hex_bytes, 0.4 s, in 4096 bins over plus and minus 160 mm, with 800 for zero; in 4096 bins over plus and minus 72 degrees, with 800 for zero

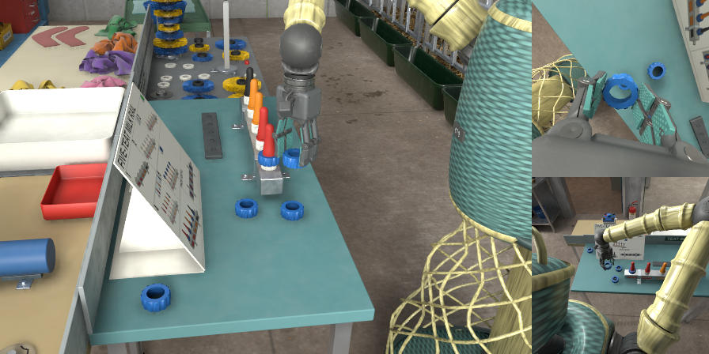R 74 523 1025, 0 100 -1, -76 1 65, 54. Base. Camera 717, 1 50 87, 100 -2 0

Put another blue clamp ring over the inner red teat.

4D0C3B5E27FA7F851191C800800800
